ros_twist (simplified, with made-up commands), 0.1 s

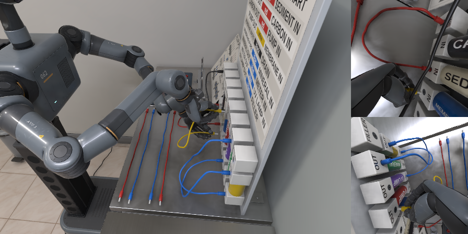R 726 -59 279, 78 54 -32, -18 -30 -94, 4, tips 15 36 123, 24 56 125, 6 57 126, -13 47 120. L 724 29 77, 82 -47 -31, 14 -37 92, 4, tips 15 -36 123, 24 -58 126, 6 -55 125, -13 -48 121. Base. Camera 664 -667 791, -10 74 -67, 99 11 -3

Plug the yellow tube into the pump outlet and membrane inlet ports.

right_twist: {linear: {x: 0.029, y: 0.017, z: -0.023}, angular: {x: 0.00, y: -0.16, z: 0.01}}
right_gripper: {position: 0.000}
right_thumb: {thumb_x: 0.000, thumb_y: 0.000, thumb_z: 0.000}
right_index: {index_x: 0.000, index_y: 0.000, index_z: 0.000}
right_middle: {middle_x: 0.000, middle_y: 0.000, middle_z: 0.000}
right_ring: {ring_x: 0.000, ring_y: 0.000, ring_z: 0.000}
left_twist: {linear: {x: 0.032, y: -0.010, z: -0.006}, angular: {x: -0.04, y: 0.08, z: 0.06}}
left_gripper: {position: 0.000}
left_thumb: {thumb_x: 0.000, thumb_y: 0.000, thumb_z: 0.000}
left_index: {index_x: 0.000, index_y: 0.000, index_z: 0.000}
left_middle: {middle_x: 0.000, middle_y: 0.000, middle_z: 0.000}
left_ring: {ring_x: 0.000, ring_y: 0.000, ring_z: 0.000}
cmd_vel: {linear: {x: 0.000, y: 0.000}, angular: {z: 0.00}}
